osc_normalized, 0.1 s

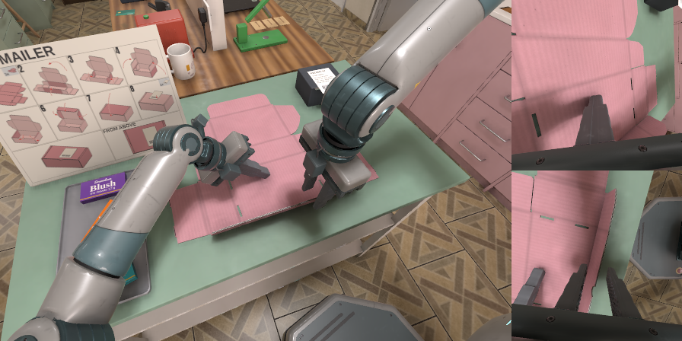R 457 -8 85, 5 -2 -100, -99 16 -5, 36. L 601 20 16, -13 -67 -73, -18 -71 68, 0. Base. Camera 305 245 552, 48 -32 -82, -56 -83 0

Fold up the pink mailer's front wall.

[-0.065, -0.099, -0.002, -0.087, 0.022, 0.011, 0.64, 0.000, 0.000, 0.000, 0.000, 0.000, 0.000, 1.00, 0.000, 0.000, 0.000]
